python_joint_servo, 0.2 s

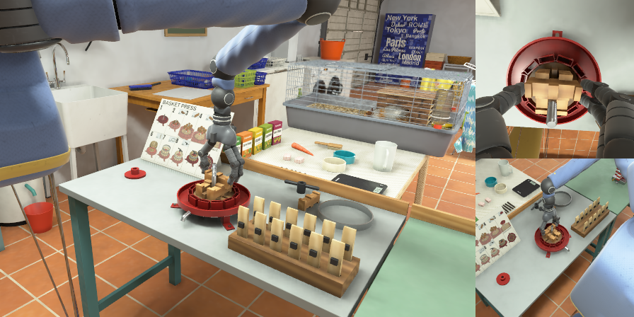R joints 98 29 -120 111 -63 -1 -110, 670 -109 928, -2 0 -100, 18 -98 -1, 98, tips 0 -64 177, 15 57 178, -15 57 178. Torso joints 821. Base. Camera -134 -973 1415, 67 65 -34, 71 -71 4
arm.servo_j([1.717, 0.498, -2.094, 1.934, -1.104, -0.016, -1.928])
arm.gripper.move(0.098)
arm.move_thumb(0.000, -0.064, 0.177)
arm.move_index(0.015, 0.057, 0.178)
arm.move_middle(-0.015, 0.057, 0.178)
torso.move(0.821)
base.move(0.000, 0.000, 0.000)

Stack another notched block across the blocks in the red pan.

arm.servo_j([1.716, 0.498, -2.095, 1.934, -1.104, -0.017, -1.928])
arm.gripper.move(0.084)
arm.move_thumb(0.000, -0.060, 0.177)
arm.move_index(0.015, 0.055, 0.178)
arm.move_middle(-0.015, 0.052, 0.178)
base.move(0.000, 0.000, -0.001)
